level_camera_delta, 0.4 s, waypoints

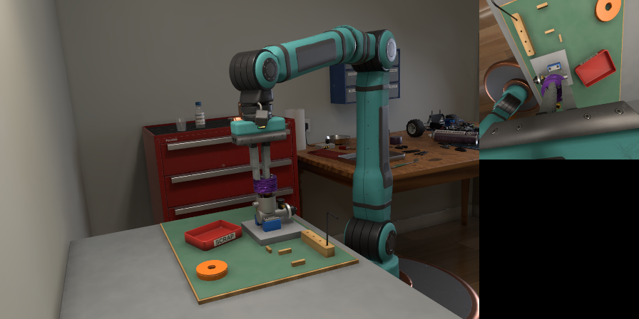R 31 215 871, 0 100 0, -96 0 -29, 11. Camera 372, -2 20 98, 100 8 0

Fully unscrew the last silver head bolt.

R500500499500455500489
